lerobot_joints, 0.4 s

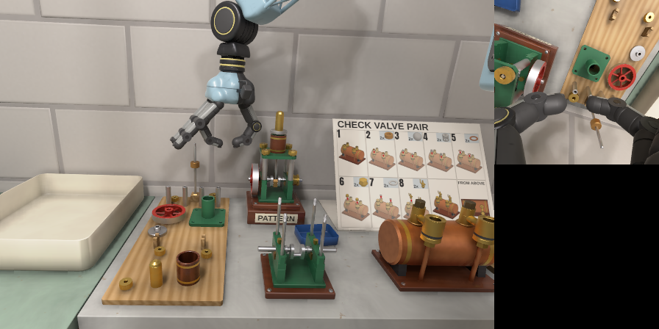R joints -19 69 48 78 -53 56 -53, 607 581 201, -3 3 -100, -64 77 4, 24, tips 0 -25 158, 30 124 157, 0 22 160, -30 122 159. Torso joints 776. Base. Camera -63 310 376, 91 29 -29, 32 -95 4
{"j1.pos": -19.1, "j2.pos": 69.1, "j3.pos": 47.6, "j4.pos": 77.9, "j5.pos": -52.6, "j6.pos": 55.8, "j7.pos": -52.7, "grip.pos": 15, "thumb_x.pos": 0.0, "thumb_y.pos": -24.7, "thumb_z.pos": 158.1, "index_x.pos": 30.3, "index_y.pos": 124.4, "index_z.pos": 157.2, "middle_x.pos": 0.0, "middle_y.pos": 22.2, "middle_z.pos": 159.8, "ring_x.pos": -30.3, "ring_y.pos": 122.3, "ring_z.pos": 159.2, "t1.pos": 776.4, "forward.pos": 0.0, "left.pos": 0.0, "turn_left.pos": 0.0}

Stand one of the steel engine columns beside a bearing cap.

{"j1.pos": -22.4, "j2.pos": 78.0, "j3.pos": 51.5, "j4.pos": 62.4, "j5.pos": -55.4, "j6.pos": 62.8, "j7.pos": -78.5, "grip.pos": 16, "thumb_x.pos": 0.0, "thumb_y.pos": -24.8, "thumb_z.pos": 158.2, "index_x.pos": 30.3, "index_y.pos": 124.4, "index_z.pos": 157.3, "middle_x.pos": 0.0, "middle_y.pos": 22.3, "middle_z.pos": 159.7, "ring_x.pos": -30.3, "ring_y.pos": 125.9, "ring_z.pos": 155.6, "t1.pos": 774.9, "forward.pos": 0.1, "left.pos": 0.0, "turn_left.pos": 0.0}
